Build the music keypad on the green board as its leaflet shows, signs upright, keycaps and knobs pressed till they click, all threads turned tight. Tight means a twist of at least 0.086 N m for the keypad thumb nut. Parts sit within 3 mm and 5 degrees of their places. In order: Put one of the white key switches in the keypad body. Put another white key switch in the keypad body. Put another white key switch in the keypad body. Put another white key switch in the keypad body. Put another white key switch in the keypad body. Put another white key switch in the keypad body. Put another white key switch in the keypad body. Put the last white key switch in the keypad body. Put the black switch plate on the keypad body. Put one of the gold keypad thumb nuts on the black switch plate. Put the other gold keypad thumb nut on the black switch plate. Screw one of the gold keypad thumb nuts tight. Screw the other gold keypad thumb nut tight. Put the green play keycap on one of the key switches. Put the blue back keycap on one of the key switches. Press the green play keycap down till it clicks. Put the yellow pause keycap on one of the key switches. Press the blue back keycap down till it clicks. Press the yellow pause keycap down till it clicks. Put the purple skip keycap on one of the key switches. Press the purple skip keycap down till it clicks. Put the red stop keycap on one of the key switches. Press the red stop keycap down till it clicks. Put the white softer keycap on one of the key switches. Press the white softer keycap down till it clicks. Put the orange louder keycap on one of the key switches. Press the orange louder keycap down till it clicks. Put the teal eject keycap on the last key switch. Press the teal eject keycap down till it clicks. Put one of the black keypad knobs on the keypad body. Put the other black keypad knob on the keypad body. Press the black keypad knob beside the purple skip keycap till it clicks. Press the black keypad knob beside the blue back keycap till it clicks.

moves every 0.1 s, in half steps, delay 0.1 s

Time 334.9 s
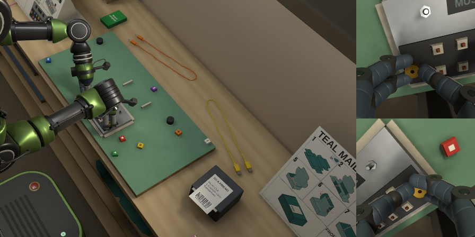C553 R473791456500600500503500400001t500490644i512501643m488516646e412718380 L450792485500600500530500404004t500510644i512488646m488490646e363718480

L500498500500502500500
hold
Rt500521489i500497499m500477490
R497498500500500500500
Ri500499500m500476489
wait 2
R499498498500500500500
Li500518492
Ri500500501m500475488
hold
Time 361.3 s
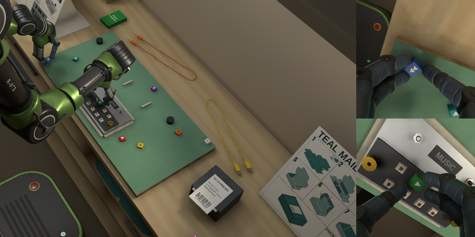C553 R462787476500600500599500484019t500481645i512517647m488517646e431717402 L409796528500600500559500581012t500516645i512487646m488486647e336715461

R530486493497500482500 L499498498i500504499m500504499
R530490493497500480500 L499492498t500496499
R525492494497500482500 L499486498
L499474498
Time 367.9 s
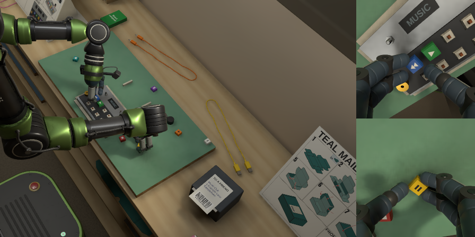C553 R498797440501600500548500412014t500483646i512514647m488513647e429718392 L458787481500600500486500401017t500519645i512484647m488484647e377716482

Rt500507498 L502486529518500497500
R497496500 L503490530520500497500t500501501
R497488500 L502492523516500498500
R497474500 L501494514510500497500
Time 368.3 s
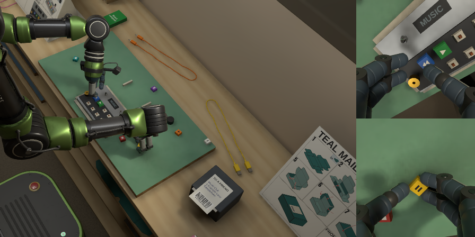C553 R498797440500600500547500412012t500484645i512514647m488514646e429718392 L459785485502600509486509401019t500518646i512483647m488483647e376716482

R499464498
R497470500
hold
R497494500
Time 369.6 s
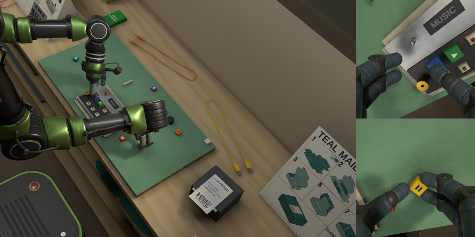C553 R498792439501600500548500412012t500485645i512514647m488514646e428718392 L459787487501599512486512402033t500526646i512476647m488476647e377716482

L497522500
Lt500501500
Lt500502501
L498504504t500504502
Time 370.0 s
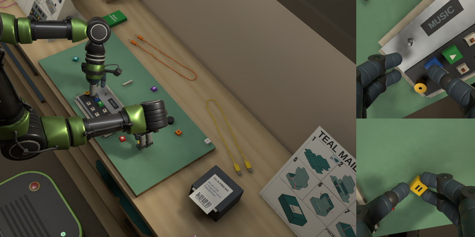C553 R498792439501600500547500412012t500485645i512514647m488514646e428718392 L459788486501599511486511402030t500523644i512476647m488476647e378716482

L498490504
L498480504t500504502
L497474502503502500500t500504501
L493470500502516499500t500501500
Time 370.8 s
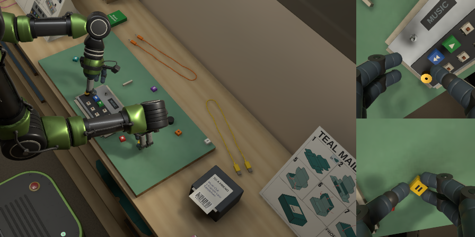C553 R498792439501600500548500412012t500485645i512514647m488514646e428718392 L458782487504599512469512406034t500527646i512476647m488476647e377716482

L478492511513602470500
L477490510519610468500
L477490510524616472500
L479494508528626484500
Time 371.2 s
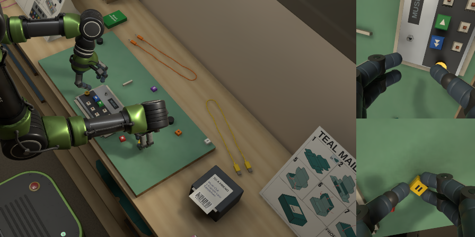C553 R498792440500600500548500412012t500485645i512514647m488514646e428718392 L456781490528596509420528446033t500526646i512476647m488476647e368718480

L480498510530630497500
L483502510530630513500
R497498502500498500500 L486504511526626525500
R487482512500488500500 L488506511522618539500
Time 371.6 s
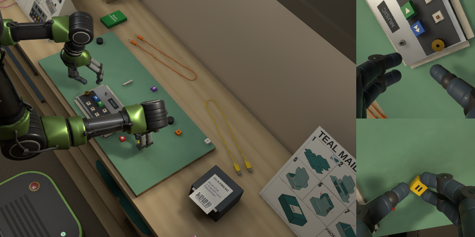C553 R498792439501600500547500412012t500485645i512514647m488514646e428718392 L453781491535594502407534511033t500526646i512476647m488476647e364718479

R469468526500476500500 L487508510518610547500
R443464550500454500500 L486508511514604542500
R419470573500436500500 L483506510512604533500
R403480587500424500500 L483504510510606520500
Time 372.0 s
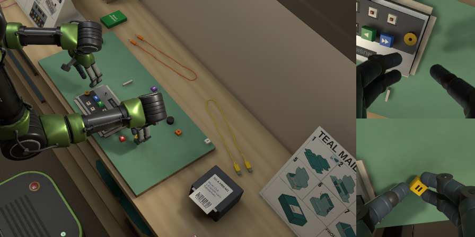C553 R494788443501600500558500419012t500485645i512514647m488514646e427718392 L451782493511599496430510571033t500526646i512476647m488476647e371717479

R399490593500418500500 L481502512507610510500
R396496595500418503500 L481500512505614504500
R398500591500420503500 L480500510506612501500
R416508575500434503500 L484498509504594499500
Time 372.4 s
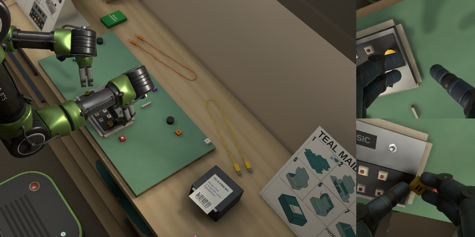C553 R478786459501600500588499453012t500485645i512514647m488514646e428718394 L448783495500600498486502599033t500526646i512476647m488476647e365718478

R438518554501450502500 L488498507503568498500
R466516531501470502500 L492498503502538499500
R484510515 L496500501502518499500
R495502504
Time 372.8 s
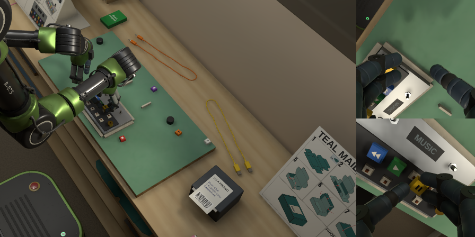C553 R466788470500600500599499485012t500485645i512514647m488514646e430717400 L446783497499600500532500595033t500526646i512476647m488476647e355718478

hold
hold
hold
R499502498 L499498498
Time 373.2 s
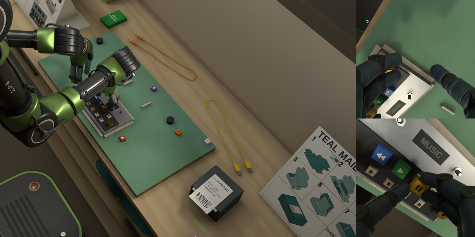C553 R466788470500600500599500486012t500485645i512514647m488514646e430717400 L446783497499600500533500594033t500526646i512476647m488476647e354718478

R499506498503500500500
R499508498
R499510498
R499510498
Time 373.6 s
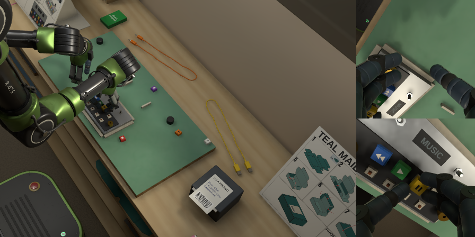C553 R465789470500600501599500486012t500485645i512514647m488514646e430717400 L446783497499600500533500594033t500526646i512476647m488476647e354718478

R497510500
hold
R497504500
R499502498t500504499i500495498
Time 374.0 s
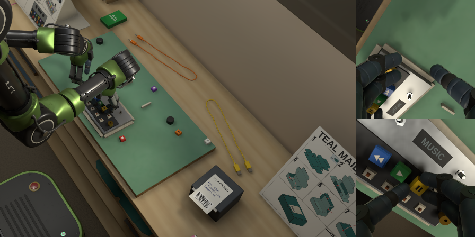C553 R465791470500600501599500486012t500485645i512514647m488514646e430717400 L446783497499600500533500594033t500526646i512476647m488476647e354718478

hold
R499498498
hold
hold
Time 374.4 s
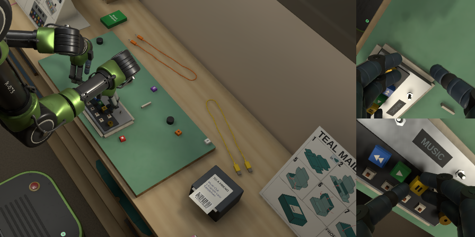C553 R465791470500600501599500486012t500484646i512514647m488514646e430717400 L446783497499600500533500594033t500526646i512476647m488476647e355718478

hold
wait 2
Rt500503499i500497499m500498499
Rt500501500i500499500m500499500
Rt500499500i500501500m500501500
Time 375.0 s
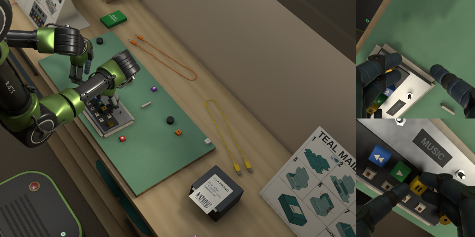C553 R465791470500600501599500486012t500484646i512514647m488514646e430717400 L446783497499600500533500594033t500526646i512476647m488476647e354718478

Rt500498500i500502500m500503500
Rt500498500i500502500
hold
hold
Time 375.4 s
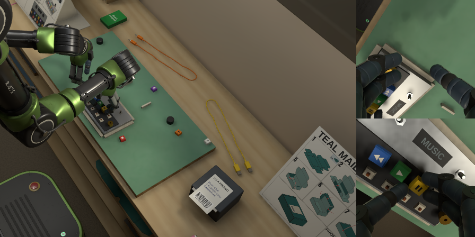C553 R465791470500600501599500486017t500482646i512516647m488516646e430717400 L446783497499600500533500594033t500526646i512476647m488476647e354718478

hold
hold
R499496498
R499494498
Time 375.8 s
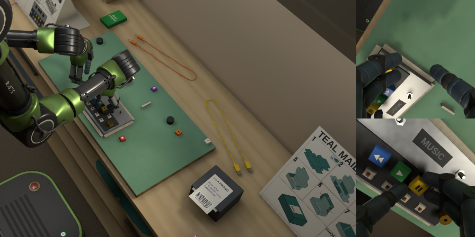C553 R465791470500600501599500486018t500482646i512517647m488517646e430717400 L446783497499600500533500594033t500526646i512476647m488476647e354718478

R499486498
R499480498i500501500
R503476500
R509478498499500498500
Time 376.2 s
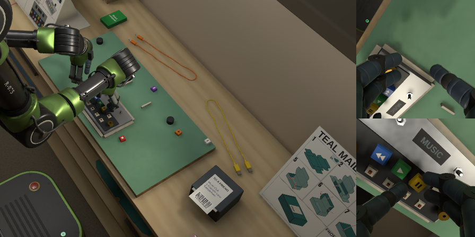C553 R466788470500600501599500486018t500482646i512517647m488517646e430717400 L446783497499600500533500594033t500526646i512476647m488476647e354718478

R520480497497500490500
R532484496496500481500
R531488494496500481500
R524494495497500482500
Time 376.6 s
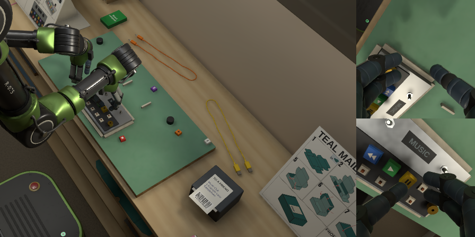C553 R470785469506600499599494486018t500482646i512517647m488517646e430717400 L446783497499600500533500594033t500526646i512476647m488476647e354718478

R513496498
hold
hold
hold
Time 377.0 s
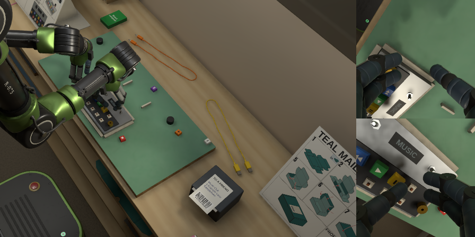C553 R472785469512599498598488486018t500482646i512517647m488517646e430718400 L446783497499600500533500594033t500526646i512476647m488476647e354718478

R486500501500504507500
R474502502502510513500
R465502504503512518500
R465504504504514519500
R474514502
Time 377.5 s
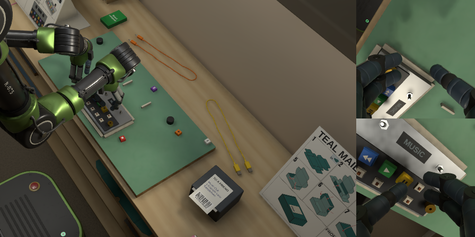C553 R468785470505600499598495481018t500482646i512517647m488517646e430718399 L446783497499600500533500594033t500526646i512476647m488476647e354718478

R486524501502506509500
R494528499
R497528500
R499518498
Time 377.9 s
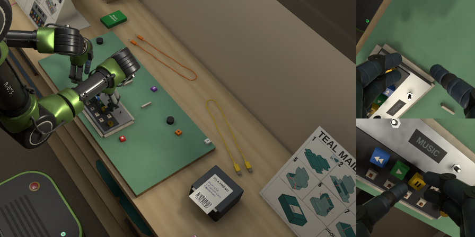C553 R466789470500600500597500477018t500482646i512517647m488517646e430718400 L446783497499600500533500594033t500526646i512476647m488476647e354718478

hold
hold
hold
hold
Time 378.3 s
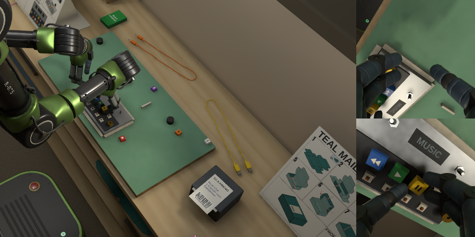C553 R466791470499600500597501477018t500482646i512517647m488517646e430717400 L446783496499600500533500594033t500526646i512476647m488476647e354718478

Rt500505500i500494500m500496501
hold
Rt500503500i500494500m500495500
Rt500500499i500499499m500494499
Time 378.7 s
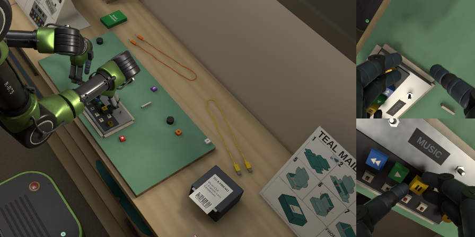C553 R466791470499600500597501477014t500483646i512515648m488514647e430718400 L446783497499600500533500594033t500526646i512476647m488476647e355718478

R500502500t500504498i500496498m500497499
Rt500508497i500494497m500496498
R498500501499498498500i500494498
R498500501499494498500m500497499
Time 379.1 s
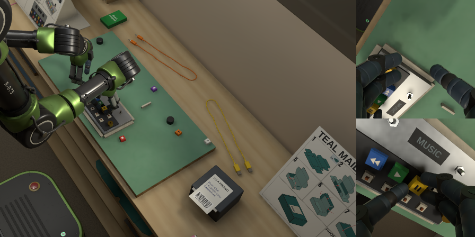C553 R466791470499600500597501477013t500483646i512514647m488512647e430718400 L446783497499600500533500594033t500526646i512476647m488476647e355718478

R498500501500488500500
R500500500500486500500
R500500500502488499500
hold
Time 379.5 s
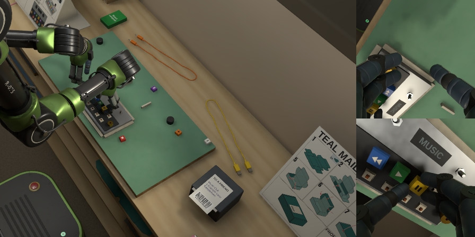C553 R466791470500600500599500483012t500484645i512514647m488513647e431717401 L446783497499600500533500594033t500526646i512476647m488476647e355718478

hold
R499500498500500500500
hold
hold
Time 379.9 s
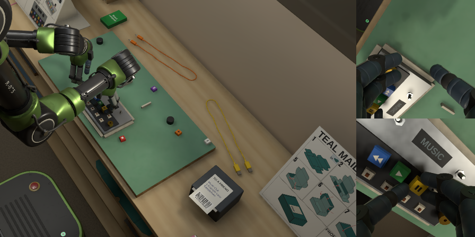C553 R466791470500600500599500486012t500484645i512514647m488513647e431717401 L446783497499600500533500594033t500526646i512476647m488476647e355718478

Rt500503499i500497499m500498499
Rt500499500i500499500m500499500
Rt500498500i500502500m500502500
Rt500497500i500503500m500503500
Rt500498500
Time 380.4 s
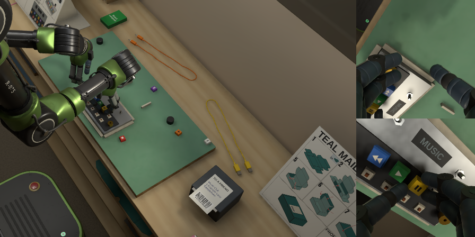C553 R466791470500600500599500486015t500482646i512515647m488514647e431717401 L446783497499600500533500594033t500526646i512476647m488476647e355718478

hold
R497498500
hold
R497496500
hold
R500492500
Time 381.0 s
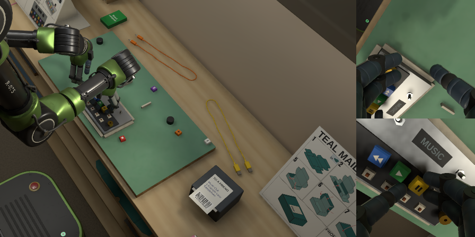C553 R465791470500600500599500486019t500481645i512517647m488516647e431717401 L446783497499600500533500594033t500526646i512476647m488476647e354718478

R499484498t500501500m500502500
R502476499
R505474496
R515476496499500496500
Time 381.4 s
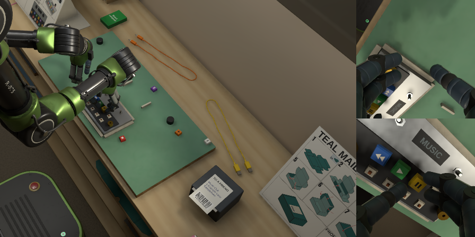C553 R466788470500600500599500486019t500481645i512517647m488517647e431717400 L446783497499600500533500594033t500526646i512476647m488476647e354718478

R525482496498500487500
R531486494497500480500
R526490495497500480500
R519494496
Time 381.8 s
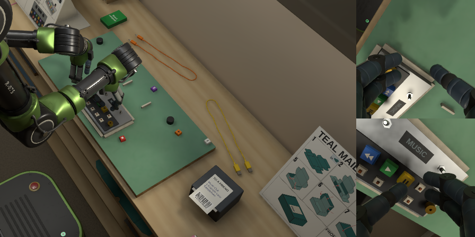C553 R470785469507600499599493486019t500482645i512517647m488518647e430717400 L446783497499600500533500594033t500526646i512476647m488476647e354718478

R510496497498500491500
hold
hold
R499500498500500500500
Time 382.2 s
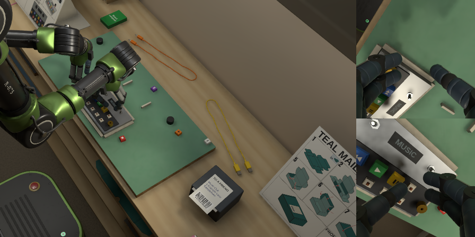C553 R472785469512599498598488486019t500482645i512517647m488518647e430718400 L446783497499600500533500594033t500526646i512476647m488476647e354718478

hold
R497500500t500496500i500504500m500504500
R497504500t500493500i500507500m500507500
R497508502
R498510501
R498510501
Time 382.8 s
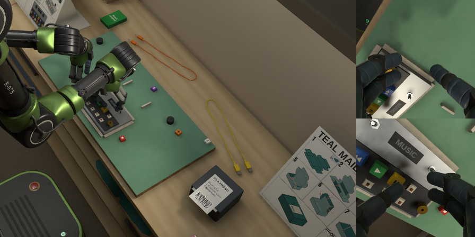C553 R472785469512599498598488486030t500476646i512523647m488523647e430718400 L446783497499600500533500594033t500526646i512476647m488476647e354718478

R499510498
R499514498
R499516498
R499520498
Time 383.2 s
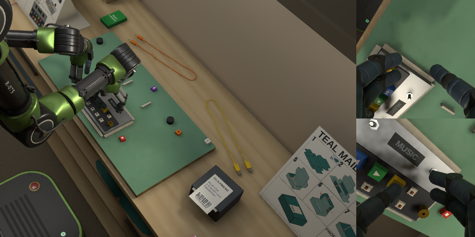C553 R472787469512599498598488486032t500475645i512524647m488524647e430717400 L446783497499600500533500594033t500526646i512476647m488476647e354718478

R499520498t500498501
R500516497
R502502499t500496502
R503490498
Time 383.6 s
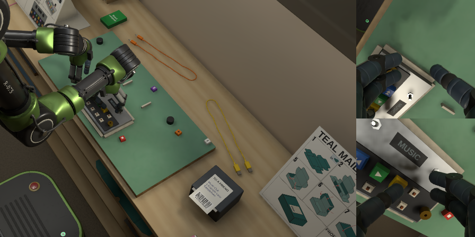C553 R472788469511599498598489486030t500477644i512524647m488524647e431717401 L446783496500600500533500594033t500526646i512476647m488476647e355718478

R502480499t500495503
R500474500500502497500t500496502
R509474508500514500500t500500499
R523482520501530502500t500502499
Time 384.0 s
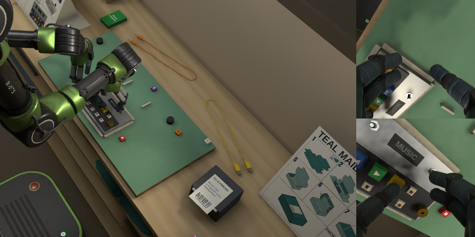C553 R473785470512599498598488485035t500472647i512524647m488524647e430718400 L446783497499600500533500594033t500526646i512476647m488476647e355719478

R547490542501558504500
R567498562502582506500
R582500576505598506500
R586502578506606505500
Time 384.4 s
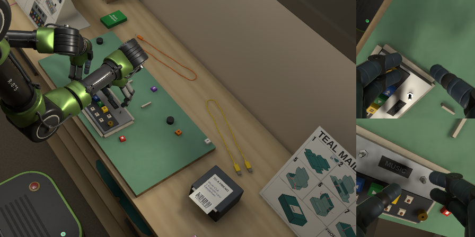C553 R481784477508600495587491452033t500474646i512524647m488524647e437715407 L446783496499600500533500594033t500526646i512476647m488476647e355718478

R586508578508608504500
R585516577508608504500
R586526578510608503500
R582534576510604500500
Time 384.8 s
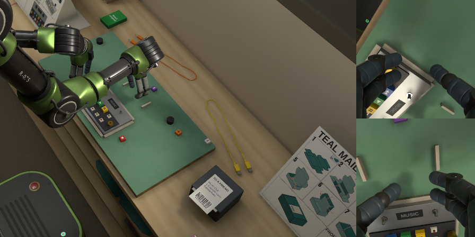C553 R495786490501600495542495410033t500474646i512524647m488524647e446711416 L446783497499600500533500594033t500526646i512476647m488476647e354718478

R568536564509586498500
R549530546508562497500
R528518527506536498500
hold
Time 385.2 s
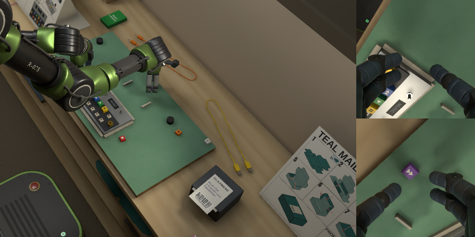C553 R507792501499600499496499400033t500474646i512524647m488524647e452707423 L446783497499600500533500594033t500526646i512476647m488476647e354718478

hold
hold
hold
hold
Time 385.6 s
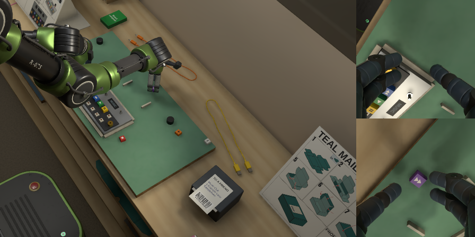C553 R508792502499600500492500400033t500474646i512524647m488524647e452707423 L446783496499600500533500594033t500526646i512476647m488476647e354718478

R500512497t500506500i500494500m500494500
R500522497499502498500
R500526497t500506500i500494500m500494500
R500524497t500506500i500494500m500494500
